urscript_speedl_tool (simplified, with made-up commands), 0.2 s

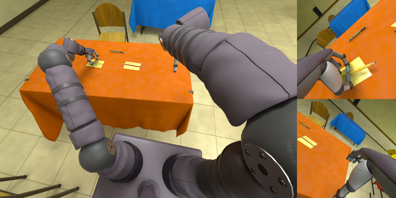R 137 419 475, 0 100 0, 19 0 98, 114, tips 15 -24 137, 21 109 141, 4 109 141, -13 110 136, -28 111 118. L -426 684 748, 0 100 -1, -20 -1 -98, 0, tips 18 -30 122, 23 -45 123, 7 -38 66, -9 -37 57, -23 -35 53. Camera 696, 0 86 52, 100 0 0

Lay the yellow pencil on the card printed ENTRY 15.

right: speedl(in_tool([0.000, 0.000, 0.000, 0.00, 0.00, 0.00]), a=5)
right: rq_move(0)
right: set_thumb([0.000, 0.000, 0.000])
right: set_index([0.000, 0.000, 0.000])
right: set_middle([0.000, 0.000, 0.000])
right: set_ring([0.000, 0.000, 0.000])
right: set_little([0.000, 0.000, 0.000])
left: speedl(in_tool([-0.008, -0.012, 0.038, 0.00, 0.00, 0.00]), a=5)
left: rq_move(255)
left: set_thumb([0.000, 0.000, 0.000])
left: set_index([0.000, 0.000, 0.000])
left: set_middle([0.000, 0.000, 0.000])
left: set_ring([0.000, 0.000, 0.000])
left: set_little([0.000, 0.000, 0.000])
